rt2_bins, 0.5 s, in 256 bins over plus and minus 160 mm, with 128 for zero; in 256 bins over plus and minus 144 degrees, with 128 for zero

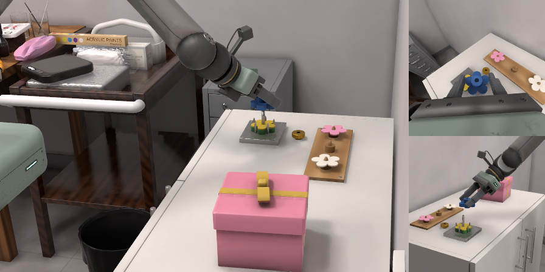R 524 462 106, 49 59 -64, 77 -64 0, 54. Camera 778 -790 578, -28 87 -40, 96 28 -5

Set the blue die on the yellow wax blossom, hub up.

0 120 159 117 128 128 131 157
